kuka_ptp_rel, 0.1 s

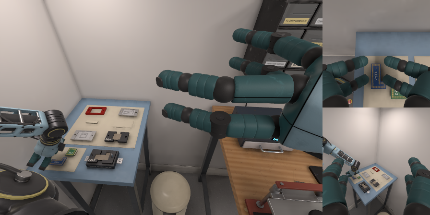R joints 71 20 -33 139 66 -66 119, 296 86 499, 26 96 -10, 96 -25 10, 112, tips 19 -66 131, 19 66 131, -19 66 131, -19 -66 131. L joints 41 117 -82 120 63 -68 -133, 184 608 44, -24 46 -86, 89 46 0, 23, tips 19 19 108, 19 -20 108, -19 -20 109, -19 19 109. Torso joints 673. Base. Camera 124 47 582, 65 41 -64, 53 -85 0

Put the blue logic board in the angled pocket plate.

L: PTP_REL {A1 -0.04, A2 -0.07, A3 -0.10, A4 -0.08, A5 -0.08, A6 0.11, A7 0.06}
L: GRIP(21.2)
L: SET_index({index_x 0.0, index_y 0.1, index_z 1.1})
L: SET_middle({middle_x 0.0, middle_y -0.3, middle_z 1.5})
L: SET_ring({ring_x 0.0, ring_y 1.1, ring_z 1.5})
